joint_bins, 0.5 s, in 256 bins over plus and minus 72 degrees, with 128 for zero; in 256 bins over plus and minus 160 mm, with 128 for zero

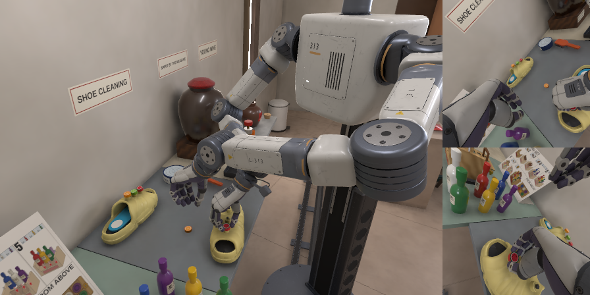R joints 32 26 -83 104 -2 -84 93, 421 -48 885, 0 0 -100, 98 -17 0, 19, tips 15 27 125, 21 61 125, 4 61 126, -13 55 122, -27 57 109. L joints 75 26 -96 92 76 -41 -1, 530 -28 1041, 0 0 -100, -36 93 0, 8, tips 15 -35 125, 21 -59 126, 4 -58 125, -13 -59 122, -27 -61 109. Torso joints 894. Base. Camera 766 564 1522, -43 -78 -45, -88 48 -1

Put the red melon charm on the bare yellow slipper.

129 129 129 131 130 125 126 108 128 119 128 128 139 128 128 140 128 128 142 128 128 140 128 128 128 128 128 128 128 128 23 128 128 128 128 128 128 128 128 128 128 128 128 128 128 128 128 128 128 128
